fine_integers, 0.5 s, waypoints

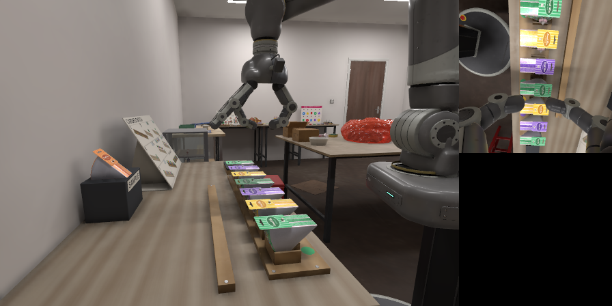R 478 91 1022, 2 0 -100, 95 31 2, 30, tips 0 -28 158, 30 125 157, 0 25 160, -30 124 158. Base. Camera 453 682 1071, 18 -96 -19, -98 -18 -1
47755,9146,102166,18355,25365,191,3044,0,-2828,15813,3034,12477,15686,0,2545,16010,-3034,12375,15779,0,0,0

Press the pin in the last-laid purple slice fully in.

done
